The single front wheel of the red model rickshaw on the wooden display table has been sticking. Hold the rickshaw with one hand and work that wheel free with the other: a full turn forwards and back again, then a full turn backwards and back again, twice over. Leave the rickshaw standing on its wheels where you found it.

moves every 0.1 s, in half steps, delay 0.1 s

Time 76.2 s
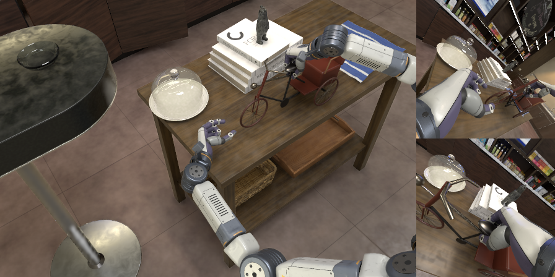C550 R555721498492600502443494582000t516536624i522553626m505544618r488548622l472550610e651699458 L498731450581514556557500418026t515482624i515425625m506456574r490460566l479461559e518738336

R489518495510498492500 L495470474491502512500
R492514498506498500500t502524490i498484494m500505505 L497484489
R496508499t502523491i498486495m500500501 L499494496499500502500
R498504499501500504500 L500498500
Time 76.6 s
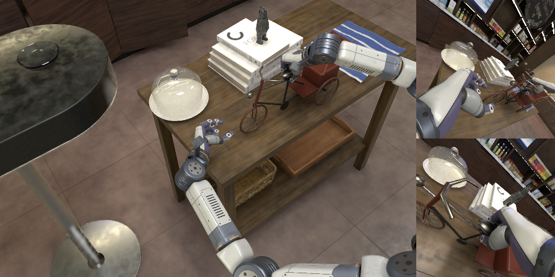C550 R553724497497600506442493581000t516536624i522554626m505543618r488548622l472550610e648699456 L497726445580524555556499417026t515482624i515425625m506456574r490460566l479461559e513733329

hold
hold
hold
R499500502499500502500t501513495i500491497 L502500499t501510500i500490500
Rt500501500i500499500m500500501 L503498495
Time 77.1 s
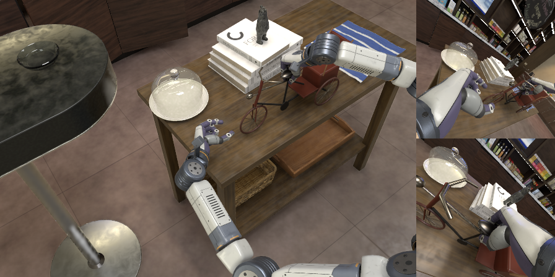C550 R553724496497600506442493581000t515536624i521554626m505543617r488548622l472550610e648699456 L497726445580524555556500417026t515482624i515425625m506456574r490460566l479461559e513733329

R500496500t500498500i500502500m500502500r500502500l500502500 L505496491
R500494500t500496500i499504500m500505501r500505500l500504500 L507494489t500504500
R500490500t500492500i500514500m500513503r500514500l500511500 L509494488i500499500
R500488500t500478500i500529499m499527506r500524500l500523500 L510492486
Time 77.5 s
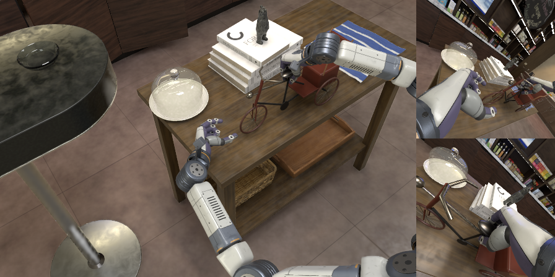C550 R553724497497600506442494581005t515532624i521557626m505546618r488551622l472553609e647699456 L498725443580524555556500417041t515491624i515415625m506456574r490460566l479461559e512733327

R500486500t500475500m499529506r500527500l499528501 L511490482
R500486500t500483500m499527504 L513490481
R500484500t500493500i500504499m500517502r500513500l501515499 L514490479
R500480500r500508500 L516488479
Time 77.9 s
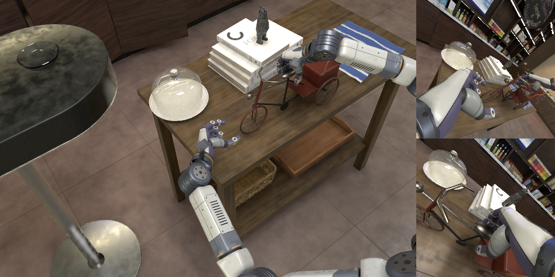C550 R553721497496600506442493581058t515509624i521585625m504578625r488579622l471581611e647698456 L500723440580524555556500417042t515492624i515415625m506456574r490460566l479461559e512733323

R500468500 L514488477
R501450498 L514488477
R505430491e497458497 L514488479e493490471
R514420479e502454501 L513490481
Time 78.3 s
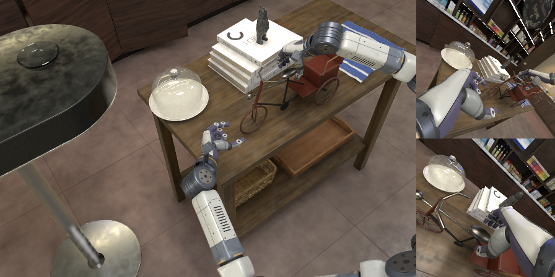C550 R553713497496600506442493582060t515509624i521584625m504584625r488585622l472587609e646694456 L503720435580524555556500417042t515492624i515415625m506456574r490460566l479461559e511733317

R530436456e523474508 L512492485
R547462434e545492516 L510494486
R556484422 L507494489
R556492422 L506494491
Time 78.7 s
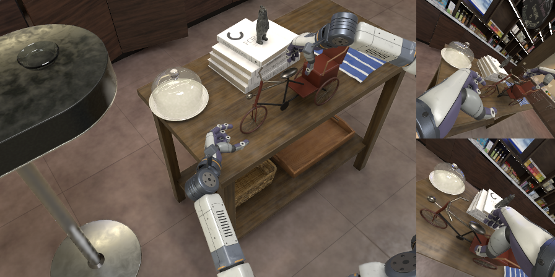C550 R560702486496600506442493581060t515509624i521584625m504584625r488585622l472587609e651689457 L505719432580524555556500417042t515492624i515415625m506456574r490460566l479461559e510732312

R545496433 L506496493
R532500451 L504498493
R517502474
R506502491
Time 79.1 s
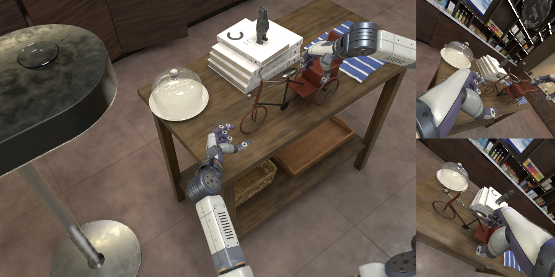C550 R568701474496600506443492581060t515509624i521584625m504584625r488585622l472587609e659690460 L507718431580523555556500417042t515492624i515415625m506456574r490460566l479461559e510732310

hold
R500500500
hold
hold
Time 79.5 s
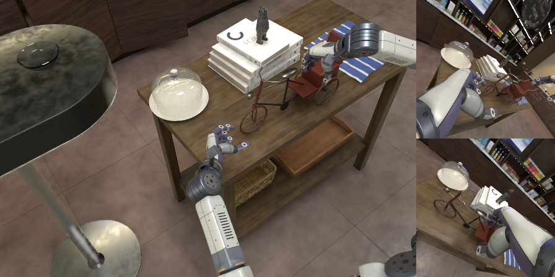C550 R568701474496600506442493582060t515509624i521584625m504584625r488585622l472587609e659690460 L507718431580523555556500417042t515492624i515415625m506456574r490460566l479461559e510732310

hold
hold
hold
hold
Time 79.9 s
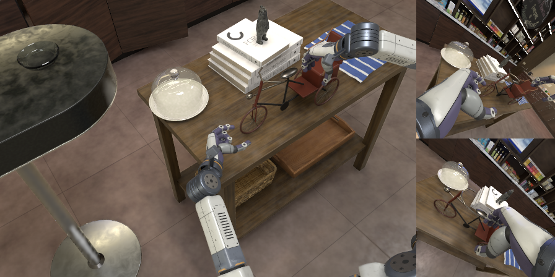C550 R568701474496600506442493581060t515509624i521584625m504584625r488585622l472587609e659690460 L507718431580523555556500417042t515492624i515415625m506456574r490460566l479461559e510732310

hold
hold
hold
hold
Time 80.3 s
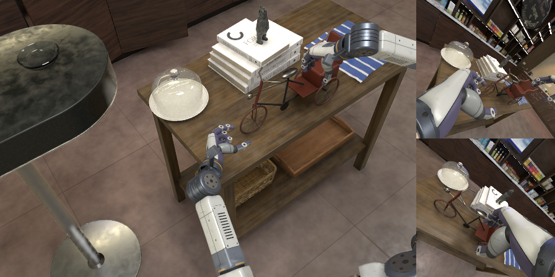C550 R568701474496600506442493581060t515509624i521584625m504584625r488585622l472587609e659690460 L507718431580523555556500417042t515492624i515415625m506456574r490460566l479461559e510732310

done
